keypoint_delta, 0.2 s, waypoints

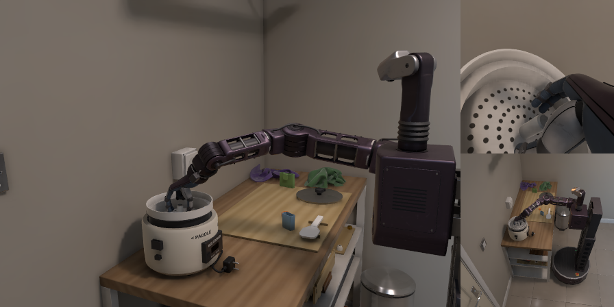R -163 421 1105, -7 100 -1, -89 -6 45, 48, tips 13 9 104, 19 69 106, 5 70 105, -8 34 55, -18 33 50. Base. Camera 588, -1 22 97, 100 3 0

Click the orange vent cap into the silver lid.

R500489499504500499496499503t499499500i500500500m500500500r500500501l500500500 B500500500
